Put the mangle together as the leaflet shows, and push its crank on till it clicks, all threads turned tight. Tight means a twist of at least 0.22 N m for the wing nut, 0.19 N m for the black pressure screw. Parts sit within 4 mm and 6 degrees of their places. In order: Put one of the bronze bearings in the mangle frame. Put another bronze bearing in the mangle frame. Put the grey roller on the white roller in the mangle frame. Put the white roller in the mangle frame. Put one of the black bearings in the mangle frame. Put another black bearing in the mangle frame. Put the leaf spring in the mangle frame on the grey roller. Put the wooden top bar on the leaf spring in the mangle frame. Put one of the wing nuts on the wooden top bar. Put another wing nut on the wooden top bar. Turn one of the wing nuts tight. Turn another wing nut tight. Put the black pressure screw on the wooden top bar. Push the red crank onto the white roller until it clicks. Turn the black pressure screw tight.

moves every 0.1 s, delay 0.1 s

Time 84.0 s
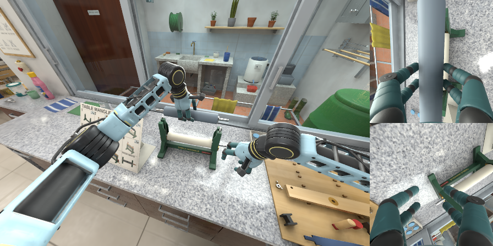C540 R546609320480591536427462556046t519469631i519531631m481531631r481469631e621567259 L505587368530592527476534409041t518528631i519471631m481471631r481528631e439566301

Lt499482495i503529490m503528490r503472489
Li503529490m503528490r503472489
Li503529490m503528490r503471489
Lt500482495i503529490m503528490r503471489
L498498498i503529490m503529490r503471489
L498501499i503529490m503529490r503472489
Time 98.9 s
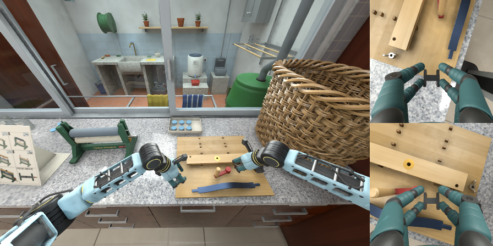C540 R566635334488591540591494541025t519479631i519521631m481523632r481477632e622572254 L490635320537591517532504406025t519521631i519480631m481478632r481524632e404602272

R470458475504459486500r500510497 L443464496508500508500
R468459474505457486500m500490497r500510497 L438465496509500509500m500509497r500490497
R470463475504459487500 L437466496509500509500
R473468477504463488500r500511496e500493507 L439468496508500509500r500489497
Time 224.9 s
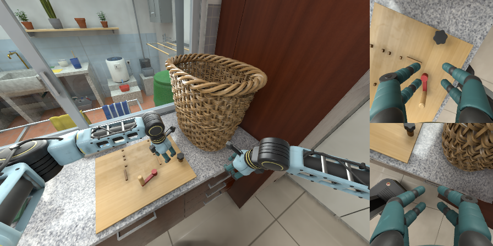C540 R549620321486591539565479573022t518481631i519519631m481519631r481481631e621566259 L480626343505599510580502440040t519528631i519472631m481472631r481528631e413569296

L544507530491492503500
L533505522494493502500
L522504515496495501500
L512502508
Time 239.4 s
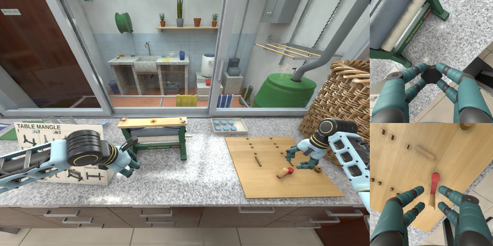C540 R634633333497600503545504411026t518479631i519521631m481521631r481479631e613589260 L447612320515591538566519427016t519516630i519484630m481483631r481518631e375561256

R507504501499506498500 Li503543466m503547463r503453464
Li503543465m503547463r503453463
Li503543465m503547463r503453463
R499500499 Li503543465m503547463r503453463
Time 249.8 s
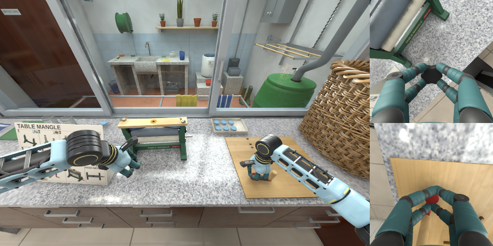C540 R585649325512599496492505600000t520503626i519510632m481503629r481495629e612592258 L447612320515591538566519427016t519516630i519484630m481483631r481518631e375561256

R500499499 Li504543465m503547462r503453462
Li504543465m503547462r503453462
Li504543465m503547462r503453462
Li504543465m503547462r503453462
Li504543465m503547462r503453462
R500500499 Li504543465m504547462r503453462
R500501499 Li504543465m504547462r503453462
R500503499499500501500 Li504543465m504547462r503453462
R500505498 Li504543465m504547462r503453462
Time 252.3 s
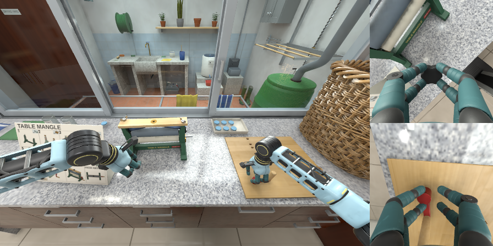C540 R585652325510599495492506600027t519478630i519522631m481521631r481480630e612593258 L447612320515591538566519427016t519516630i519484630m481483631r481518631e375561257

Rt498493501r500492501 Li504543465m504547462r504453462
Rt499498501i500498500m500498500r500498501 Li504543465m504547462r504453462
Rt500507499i500490497m500490497r500510498 Li504543465m504547462r504453462
Rt500515496i500480493m500480493r500521493 Li504543465m504547462r504453462
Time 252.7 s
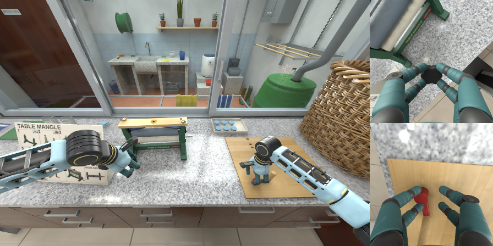C540 R585652325510599495492506599029t519475631i519520631m481520631r481478631e612593258 L447612320515591538566519427016t519516630i519484630m481483631r481518631e375561256

Rt499521493i500473488m500473488r500529488 Li504543465m504547462r504453462
Rt499514495i500484493m500484493r500519492 Li504543465m504547462r504453462
Rt499502500i500499500m500499500r500503499 Li504543465m504547462r504453462
Rt500497502i500507503m500505502r500497501 Li504543465m504547462r504453462
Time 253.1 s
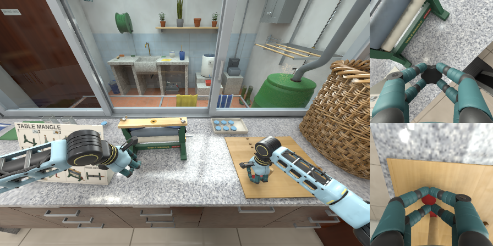C540 R585652325510599495492506599000t519489627i519503624m481505626r481493626e612593258 L447612320515591538566519427016t519516630i519484630m481483631r481518631e375561256

R500498499500501501500t500495502i500510504m500507503r500494502 Li504543465m504547462r504453462
R500497498500503501500t500494502i500511504m500508503r500493502 Li504543465m504547462r504453462
R500495499501505502500t499494502i500509503m500508503r500492503 Li504543465m504547462r504453462
R500491499502509503500i500507502m500507502r500492502 Li504543465m504547462r504453462
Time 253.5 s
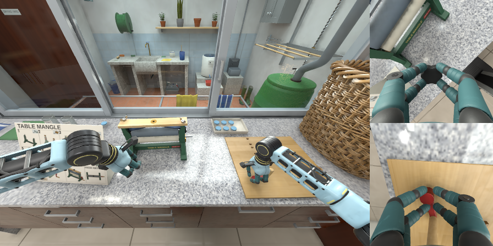C540 R585652325509600495494506600014t519483629i519513629m481513629r481488628e612593258 L447612320515591538566519427016t519516630i519484630m481483631r481518631e375561256

R500488499503512504500t499498501i500505502r500494502 Li504543465m504547462r504453462
R500487499504514505500t499499500i500504501m500504501r500495501 Li504543465m504547462r504453462
R500486499504514505500t499499500i500503501m500503501r500496501 Li504543465m504547462r504453462
R500488499503511504500 Li504543465m504547462r504453462
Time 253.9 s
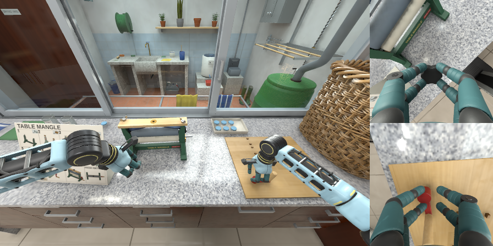C540 R585648325503600498508502600022t519480630i519518630m481518630r481482630e614591255 L447612320515591538566519427016t519516630i519484630m481483631r481518631e375561256

R500491498502508503500i500502501m500502501 Li504543465m504547462r504453462
R500495499501505502500t500499500 Li504543465m504547462r504453462
Rt500498501i500503501m500503501r500497501 Li504543465m504547462r504453462
Li504543465m504547462r504453462
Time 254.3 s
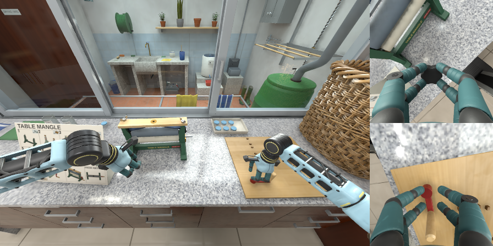C540 R585646325500600500516500599025t518479630i519520631m481520631r481480631e615591254 L447612320515591538566519427016t519516630i519484630m481483631r481518631e375561257

Ri500502500m500502500 Li504543465m504547462r504453462
Li504543465m504547462r504453462
Li504543465m504547462r504453462
Li504543465m504547462r504453462
Li504543465m504547462r504453462
R499500497500498500500 Li504543465m504547462r504453462
R499501495500495500500 Li504543465m504547462r504453462
R498503493501492500500 Li504543465m504547462r504453462
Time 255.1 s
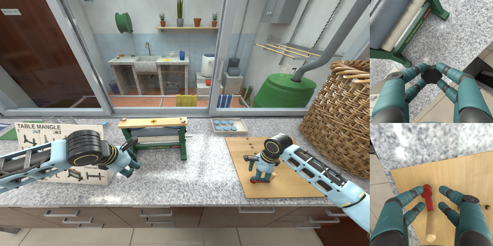C540 R585646325500600499514501599028t518478631i519522631m481522631r481478631e615590254 L447612320515591538566519427016t519516630i519484630m481483631r481518631e375561256

R497505491501489500500 Li504543465m504547462r504453462
R497508491501489500500 Li504543465m504547462r504453462
R498512493500492500500t500502500i500499500m500499500r500502500 Li504543465m504547462r504453462
R499513496500495500500t500505500i500495500m500495500r500505500 Li504543465m504547462r504453462
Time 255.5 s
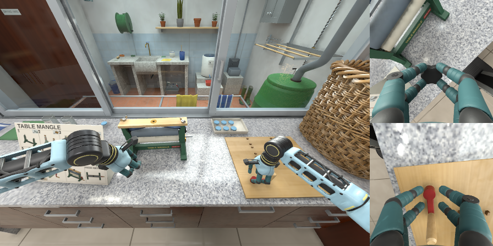C540 R584648322500600500504500600028t518478631i519522631m481522631r481478631e616590252 L447612320515591538566519427016t519516630i519484630m481483631r481518631e375561257

R500512498t500505500 Li504543465m504547462r504453462
Rt500505500i500495500m500495500r500505500 Li504543465m504547462r504453461
R500504499t500506500i500495500m500495500r500505500 Li504543465m504547462r504453461
Rt500505500i500495500m500495500r500505500 Li504543465m504547462r504453461
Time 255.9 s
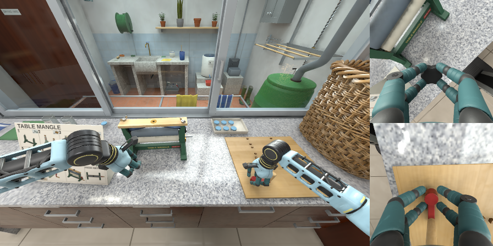C540 R584652322500600500501500600018t518483631i519517631m481517631r481483631e615591252 L447612320515591538566519427016t519516630i519484630m481483631r481518631e375561257

Rt500506500i500495500m500495500r500505500 Li504543465m504547462r504453462
Rt500506500i500495500m500495500r500506500 Li504543465m504547462r504453461
Rt500506500i500495500m500495500r500501500 Li504543465m504547462r504453461
Rt500506500i500495500m500500499 Li504543465m504547462r504453461
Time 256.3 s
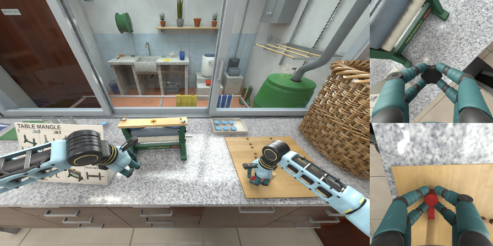C540 R584652322500600500501500600005t518490631i519512631m481513631r481488632e615591252 L447612320515591538566519427016t519516630i519484630m481483631r481518631e375561257

Ri500495500 Li504543465m504547462r504453461
Ri500495500 Li504543465m504547462r504453461
Rt500504498i500495498m500494498r500506498 Li504543465m504547462r504453461
Rt500510495i500486493m500484494r500516493 Li504543465m504547462r504453461
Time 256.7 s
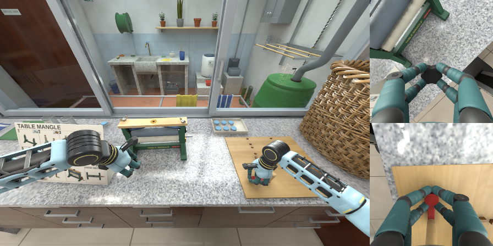C540 R584652322500600500501500600000t519494632i519507631m481512630r481489631e615591252 L447612320515591538566519427016t519516630i519484630m481483631r481518631e375561257

Rt500516491i500478487m500476489r500524488 Li504543465m504547462r504453461
Rt500512493i500483490m500482492r500517491 Li504543465m504547462r504453461
Rt500509495i500486492r500515493 Li504543465m504547462r504453461
Li504543465m504547462r504453461
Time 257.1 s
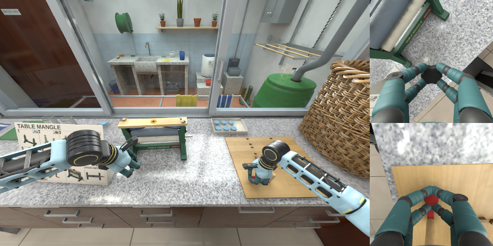C540 R584652322500600500501500600000t519498629i519505630m481506629r481494629e615591252 L447612320515591538566519427016t519516630i519484630m481483631r481518631e375561257

Li504543465m504547462r504453461
Li504543465m504547462r504453461
R500497498 Li504543465m504547462r504453461
R500494498 Li504543465m504547462r504453461
R499487498 Li504543465m504547462r504453461
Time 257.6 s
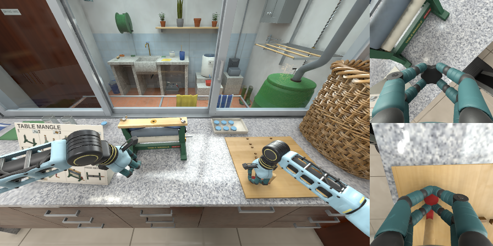C540 R584652322500600500501500600000t520498629i519505630m481506629r481494630e615590252 L447612320515591538566519427016t519516630i519484630m481483631r481518631e375561257

R497481499501500501500 Li504543465m504547462r504453461
R492472498502500501500 Li504543465m504547462r504453461
R485464498504500502500 Li504543465m504547462r504453461
R475458497507500504500t499510495i500482490m500484492r500516491 Li504543465m504547462r504453461
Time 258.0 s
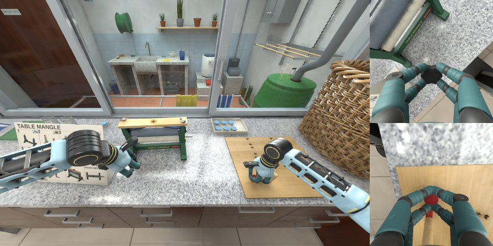C540 R583645322499600502501498600000t520499629i519505630m481506629r481494630e617588252 L447612320515591538566519427016t519516630i519484630m481483631r481518631e375561256

R466454496510500506500t499511494i500480488m500482490r500519489 Li504543465m504547462r504453461
R457453495513499507500t499513493i500478487m500480489r500521488 Li504543465m504547462r504453461
R449453494515499508500 Li504543465m504547462r504453461
R445455494516499509500 Li504543465m504547462r504453461
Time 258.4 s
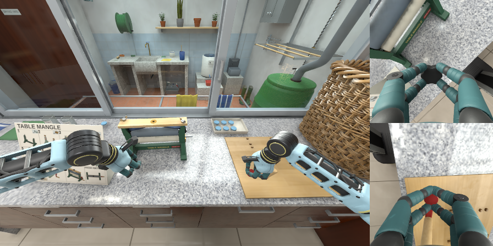C540 R571631321493599513501487599000t520499629i519506630m481505629r481494630e618586251 L447612320515591538566519427016t519516630i519484630m481483631r481518631e375561257

R446457495516499509500m500481488 Li504543465m504547462r504453461
R452462495515499508500i500477486 Li504543465m504547462r504453461
R460468496512499507500 Li504543465m504547462r504453461
R470477497509499505500 Li504543465m504547462r504453461
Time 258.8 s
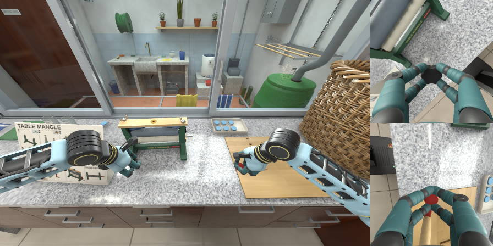C540 R555617321485594530502470595000t520500629i519506631m481505629r481494630e616588254 L447612320515591538566519427016t519516630i519484630m481483631r481518631e375561257

R479484497506499504500 Li504543465m504547462r504453461
R488491498 Li504543465m504547462r504453461
Li504543465m504547462r504453461
R498498498501500501500 Li504543465m504547462r504453461
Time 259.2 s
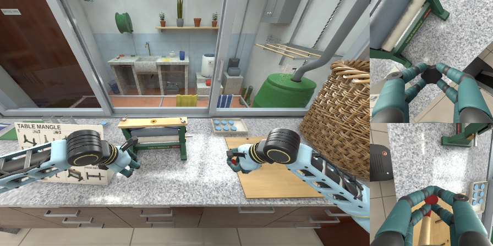C540 R548612320480591536502464593000t520500628i519507631m481505629r481494630e615590256 L447612320515591538566519427016t519516630i519484630m481483631r481518631e375561257

Li504543465m504547462r504453461
Li504543465m504547462r504453461
R501499499 Li504543465m504547462r504453461
Rr500521487 Li504543465m504547462r504453461
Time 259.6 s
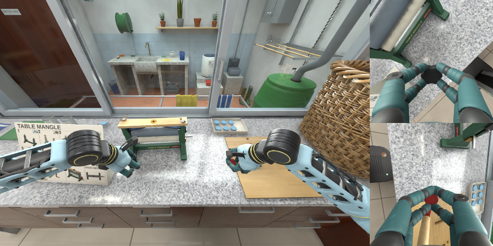C540 R547612320480591537503463593000t520501628i519507631m481505629r481494630e615590256 L447612320515591538566519427016t519516630i519484630m481483631r481518631e375561257

Li504543465m504547462r504453461
Li504543465m504547462r504453461
R500499498500500499500 Li504543465m504547462r504453461 B501499501
Li504543465m504547462r504453461 B508492508
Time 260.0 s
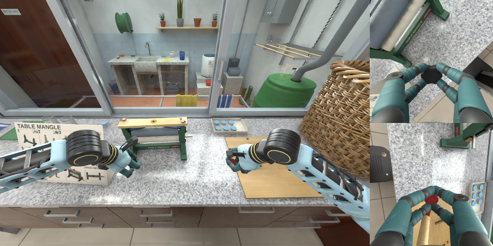C540 R548612320480591537503463593000t520501628i519508631m481505629r481494630e615590256 L447612320515591538566519427016t519516630i519484630m481483631r481518631e375561257

Li504543465m504547462r504453461 B518482519
Li504543465m504547462r504453461 B529472530
Li504543465m504547462r504453461 B535466537
Li504543465m504547462r504453461 B536465537
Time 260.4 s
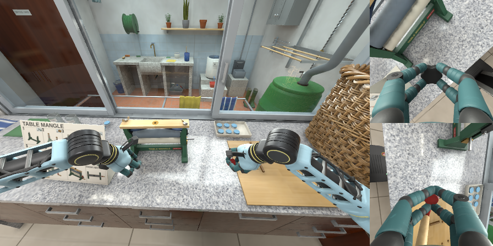C539 R548612321481591537503463593000t520502628i519509632m481505629r481494630e618590261 L448612321515591538566519427016t519516630i519484630m481483631r481518631e378562259

Li504543465m504547462r504453461 B531470531
Ri500473484 Li504543465m504547462r504453461 B521480521
Li504543465m504547462r504453461 B509492510
Li504543465m504547462r504453461
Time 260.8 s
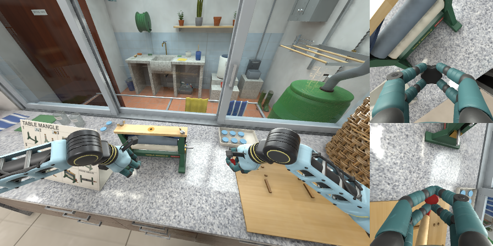C540 R547613319480591536503464593000t520502627i519509632m481505629r481494630e612590254 L446612319514592537566519427016t519516630i519484630m481483631r481518631e372561253

Li504543465m504547462r504453461
R500499499 Li504543465m504547462r504453461
Li504543465m504547462r504453461
Li504543465m504547462r504453461
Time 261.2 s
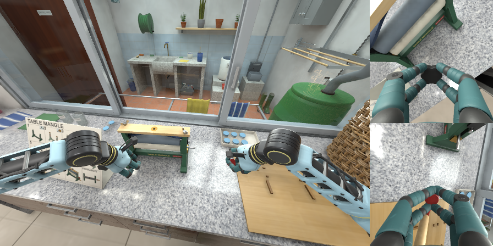C539 R548612321481591537503463593000t520502627i519510633m481505629r481494630e615590257 L447612320515591538566519427016t519516630i519484630m481483631r481518631e376561258

Li504543465m504547462r504453461
Li504543465m504547462r504453461
Li504543465m504547462r504453461
Li504543465m504547462r504453461
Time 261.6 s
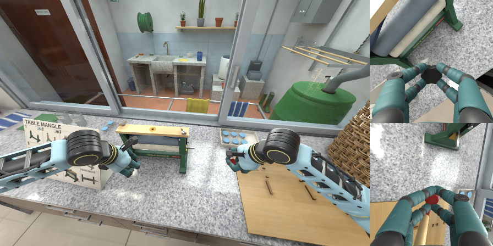C540 R548612320480591537503463593000t520502627i519510633m481505629r481494630e614590256 L447612320515591538566519427016t519516630i519484630m481483631r481518631e375561256

Li504543465m504547462r504453461
Li504543465m504547462r504453461
Li504543465m504547462r504453461
Li504543465m504547462r504453461
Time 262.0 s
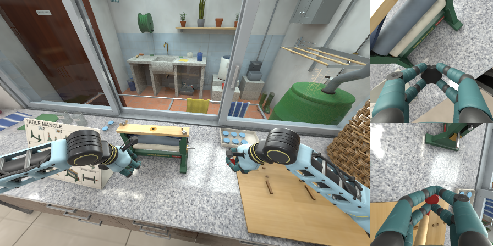C540 R548612320480591537503463593000t520502627i519510633m481505629r481494630e614590256 L447612320515591538566519427016t519516630i519484630m481483631r481518631e375561257

R499500499500500501500 L500496499499498499500i504543465m504547462r504453461
R498501501499499504500 L501491501498494499500i504543465m504547462r504453461
R496504505498499509500 L504483506495488497500i504543465m504547462r504453461
R494507509497498515500 L506474510491481496500i504543465m504547462r504453461
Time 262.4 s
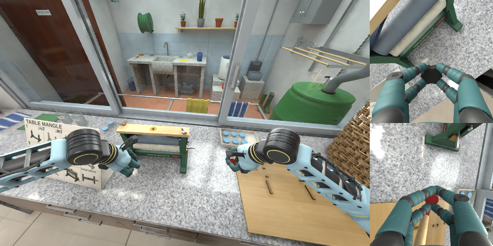C540 R547613321478591536503464593000t520502627i519510633m481505629r481494630e615590256 L447611321514592537569518429016t519516630i519484630m481483631r481518631e376561259

R491511514497497521500 L509464517488473494500i504543465m504547462r504453461
R488515517496496527500 L512455522485465493500i504543465m504547462r504453461
R486517521495495532500 L516453528483458493500i504543465m504547462r504453461
R485519523494495535500 L520456534482454494500i504543465m504547462r504453461e541484556
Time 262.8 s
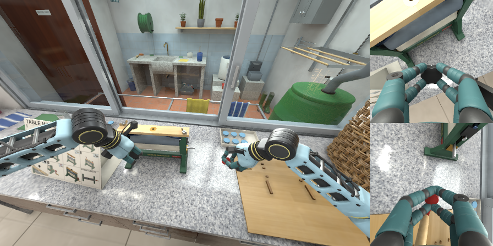C540 R543617325456584531507469595000t520503627i519510632m481505629r481494630e613594252 L450599326511595528588504453016t519516630i519484630m481483631r481518631e382559271

R485520524494495537500 L524465541482452496500i504543465m504547462r504453461e551482558
R484521525495496537500 L528474546483451498500i505543465m504547462r504453461e558483555
R483521525495496538500 L528484547485454500500i505543465m504547462r504453461e559486547
R482521524495495538500 L526491544487459501500i505543465m504547462r504453461e560488540
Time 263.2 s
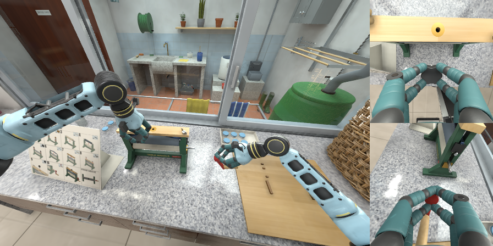C540 R537623333424561522512481597000t520503627i519509632m481505629r481494630e605605251 L457589339505599511600495505016t519516630i519484630m481483631r481518631e399553289

R481521523494495537500 L521497537491467501500i505543465m504547462r504453461
R481521522494495535500 L516499528494475501500i505543465m504547462r504453461
R482519520495495532500 L510500518497484501500i505543465m504547462r504453461
R483516517496496528500 L504500510499491501500i505543465m504547462r504453461
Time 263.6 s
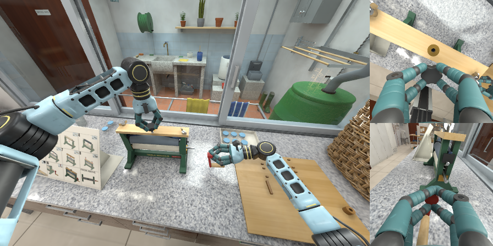C540 R531629341404526513511493599000t520503627i519508632m481505629r481494629e590613258 L464587351502600499591499541016t519516630i519484630m481483631r481518631e413551296

R486512513497497522500r500521488 L501500504500496501500i505543465m504547462r504453461
R489508509498498515500 Li505543465m504547462r504453461
R493504505499499509500 Li505543465m504547462r504453461
Li505543465m504547462r504453461
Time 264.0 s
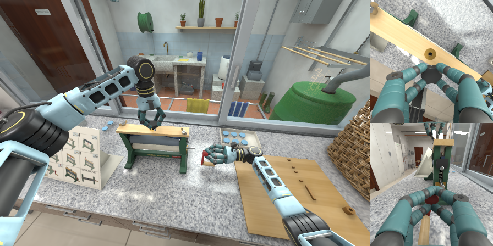C540 R527633345400502508508498600000t520503627i519508632m481505629r481494629e581614266 L465587353501600498589500546016t519516630i519484630m481483631r481518631e416551297

Li505543465m504547462r504453461
Li505543465m504547462r504453461
Li505543465m504547462r504453461
Li505543465m504547462r504453461
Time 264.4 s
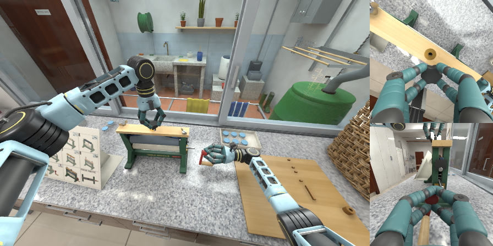C540 R527633346400500508508499600000t520503627i519508632m481505629r481494629e580614267 L465587353501600499589500546016t519516630i519484630m481483631r481518631e416551297

Li505543465m504547462r504453461
Li505543465m504547462r504453461
L499499499i505543465m504547462r504453461
L497500502i505543465m504547462r504453461
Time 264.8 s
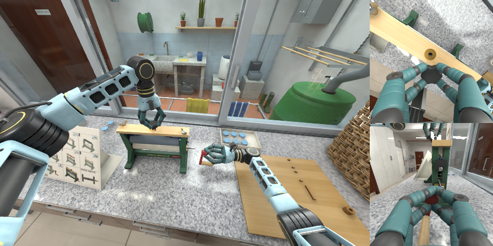C540 R527633346400500509509499600000t520503627i519509632m481505629r481494629e580614267 L465587353501600499589500546016t519516630i519484630m481483631r481518631e416551297

L494502507i505543465m504547462r504453461
L490504512i505543465m504547462r504453461
L488507515i505543465m504547462r504453461
L490509512501500501500i505543465m504547462r504453461
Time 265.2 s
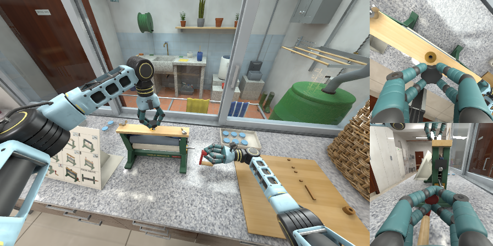C540 R527633346400500509509499600000t520503627i519508632m481505629r481494629e580614267 L463588356501600499589500546016t519516630i519484630m481483631r481518631e417551298

L493510507i505543465m504547462r504453461
L497509502i505543465m504547462r504453461
L499507499i505543465m504547462r504453461
Li505543465m504547462r504453461
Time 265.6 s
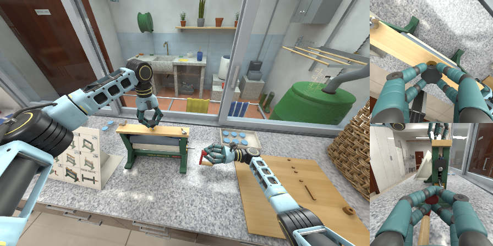C540 R527633346400500509509499600000t520503627i519509632m481505629r481494629e580614266 L461592359500600499589500546016t519516630i519484630m481483631r481518631e417552298

Li505543465m504547462r504453461
Li505543465m504547462r504453461
Li505543465m504547462r504453461
Li505543465m504547462r504453461
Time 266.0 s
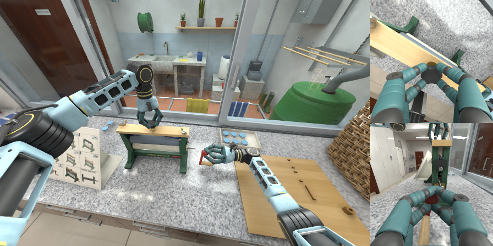C540 R527633346400500509509499600000t520503627i519508632m481505629r481494629e580614267 L461592359500600499589500546016t519516630i519484630m481483631r481518631e417552298

Li505543465m504547462r504453461
Li505543465m504547462r504453461
Li505543465m504547462r504453461
Li505543465m504547462r504453461
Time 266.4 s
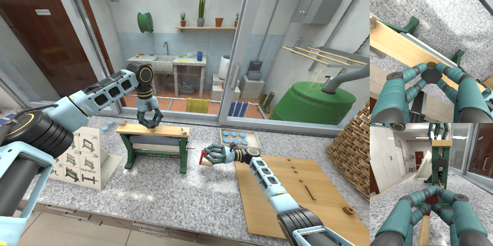C540 R527633346400500509509499600000t520503627i519508632m481505629r481494629e580614267 L461592359500600499589500546016t519516630i519484630m481483631r481518631e417552298

Li505543465m504547462r504453461
L499501498i505543465m504547462r504453461
L499503498500502500500i505543465m504547462r504453461
L500505498500508499500i505543465m504547462r504453461
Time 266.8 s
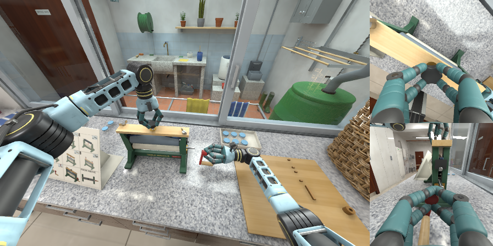C540 R527633346400500509509499600000t520503627i519508632m481505629r481494629e580614267 L461593359500600499589500546016t519516630i519484630m481483631r481518631e417553298

L500506498500518499500i505543465m504547462r504453461
L500504498500536500500i505543465m504547462r504453461
L500503498501553500500i505543465m504547462r504453461e501500500
Re498499503 L500503498501565500500i505543465m504547462r504453461
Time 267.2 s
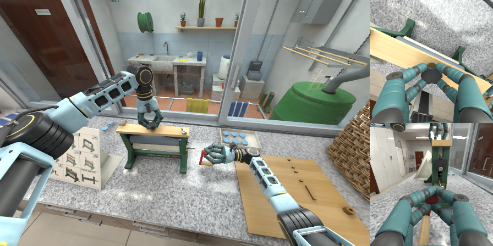C540 R527633346400500508508499600000t520503627i519508632m481505629r481494629e580614266 L461594359500600500599500514016t519516630i519484630m481483631r481518631e417553298

L499503498501571500500i505543465m504547462r504453461
R499499499 L499502498501573500500i505543465m504547462r504453461
L499502498501574500500i505543465m504547462r504453461
L499502499501575499500i505543465m504547462r504453461
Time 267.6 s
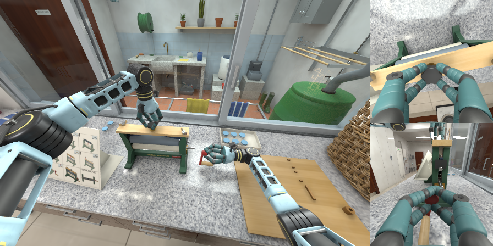C540 R527633346400500509509499600000t520503627i519509632m481505629r481494629e580614267 L461594359500600500585500448016t519516630i519484630m481483631r481518631e416553298

L499502499500575499500i505543465m505547462r504453461
L498502499501575499500i505543465m505547462r504453461e500500500
L498502499501575499500i505543465m505547462r504453460
L498502500501575499500i505543465m505547462r504453460
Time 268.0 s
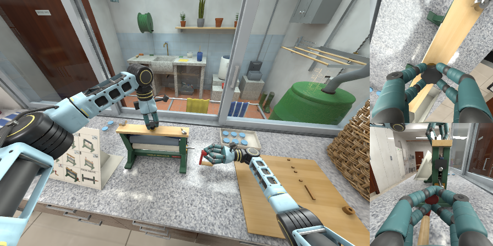C540 R527633346400500509509499600000t520503627i519508632m481505629r481494629e579614267 L461594359501600500518500402016t519516630i519484630m481483631r481518631e416553298

L498502500501575499500i505543465m505547462r504453461
L498502500501574499500t497471485i505543465m505546462r504453461e501499500
Re499498502 L499502500501574499500i505543465m505546462r504453461
L499502501501574499500i505543465m505546462r504453461
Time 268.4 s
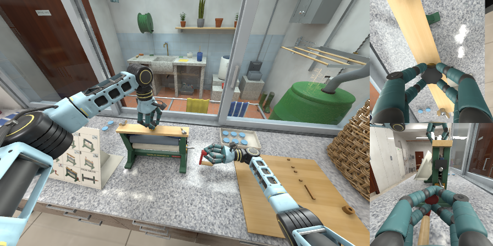C540 R527633346400500508508498600000t520503627i519509632m481505629r481494629e580614267 L461594360501600500440501420016t519516630i519484630m481483631r481518631e416552298

L499502501500575499500i505543465m505547462r504453461
L499502501500575499500i505543465m505547462r504453461
L499502501500575499500i505543465m505547462r504453461
L500502501501575499500i505543465m505547462r504453461
